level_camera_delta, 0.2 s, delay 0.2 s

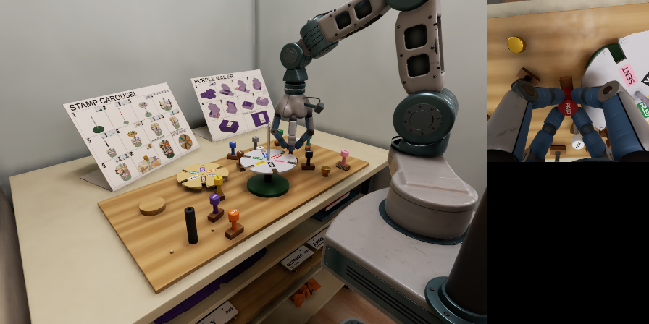R 144 325 804, 0 100 0, -99 0 16, 20, tips 0 -19 157, 20 0 157, 0 20 157, -20 0 157. Base. Camera 452, -1 43 90, 100 2 0

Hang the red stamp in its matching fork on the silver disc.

R489500487499508502485t500512494i482500491m500483491r518500491 B500500500
